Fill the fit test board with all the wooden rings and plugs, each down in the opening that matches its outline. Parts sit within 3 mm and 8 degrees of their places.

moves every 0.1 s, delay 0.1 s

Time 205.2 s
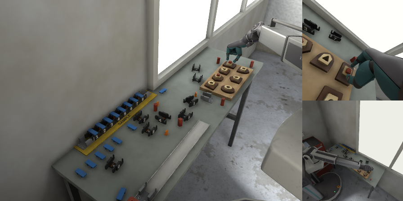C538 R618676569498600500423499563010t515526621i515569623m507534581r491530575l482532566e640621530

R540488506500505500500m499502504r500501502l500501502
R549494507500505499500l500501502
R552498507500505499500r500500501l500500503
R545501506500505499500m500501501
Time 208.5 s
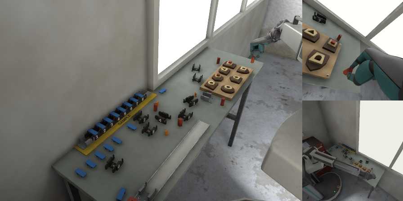C538 R650673572500600499439501579000t515534622i516560622m507532572r492529566l483531557e666618530

R487485487498527498500
R486490486497530498500
R485494486497531499500
R486497487497531499500
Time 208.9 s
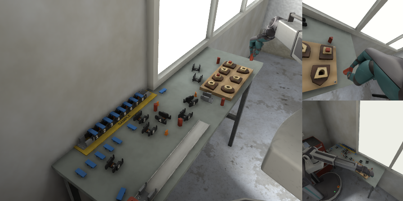C538 R645667567502600494476506597000t515535621i517561622m507533570r492528565l483531557e653611520

R486499487497530499500
R486500487497530499500
R486502486497531500500
R486503486497532500500
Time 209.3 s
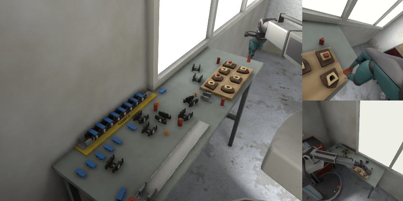C538 R639667560499599490520510597000t515535621i517561622m507533570r492528565l483531557e639609514

R487504488497529501500
R489506489497525501500
R492508491497519501500
R494509494498513500500
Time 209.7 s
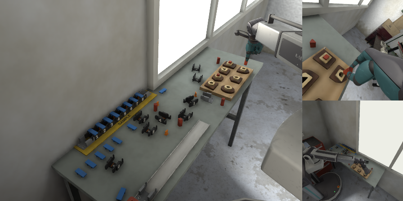C538 R634669555493599488557514581000t515535621i517561622m507533570r492528565l483531557e627609512

R497507498499507500500
hold
hold
hold
R499504500499498500500
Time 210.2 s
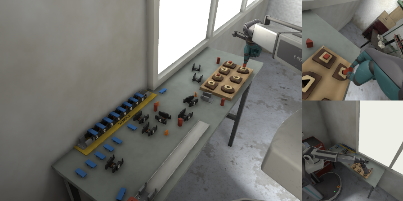C538 R633671554492599488564515576000t515535621i517561622m507533570r492528565l483531557e624611512

R499507500
R499507500500498500500
R499504501
R500502502
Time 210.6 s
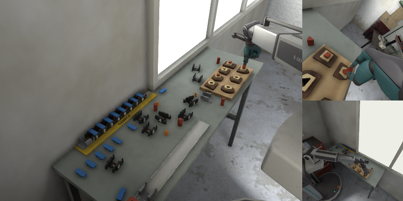C538 R633673554492599487562515577000t515535621i517561622m507533570r492528565l483531557e624613512

R501501503
R500501500504500497500t503512496i501488497
R498502497508500495500
R496505495508500495500
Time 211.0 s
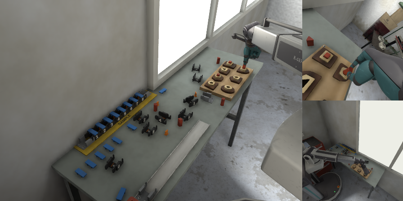C538 R634674554494599489562513578000t515535621i516561622m507533570r492528565l483531557e624614512

R497508496507500496500
R498511498
R499513500
R499509501
